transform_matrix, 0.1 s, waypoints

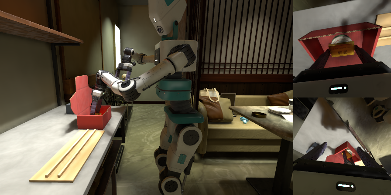R 393 -180 217, 28 20 -94, -59 81 0, 128. L 540 23 54, 26 -2 -97, 10 100 0, 102. Base. Camera 303 1023 373, -9 -97 -21, -100 9 1
right matrix: -0.758 -0.590 0.276 0.393 -0.555 0.807 0.202 -0.180 -0.342 0.000 -0.940 0.217; gripper: 0.128
left matrix: -0.961 0.097 0.259 0.540 0.095 0.995 -0.020 0.023 -0.259 0.005 -0.966 0.054; gripper: 0.102
base: 0.000 0.000 0.000

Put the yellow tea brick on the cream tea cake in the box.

right matrix: -0.760 -0.588 0.276 0.393 -0.553 0.809 0.199 -0.180 -0.341 -0.001 -0.940 0.217
left matrix: -0.961 0.098 0.258 0.541 0.094 0.995 -0.026 0.023 -0.259 -0.001 -0.966 0.051; gripper: 0.114
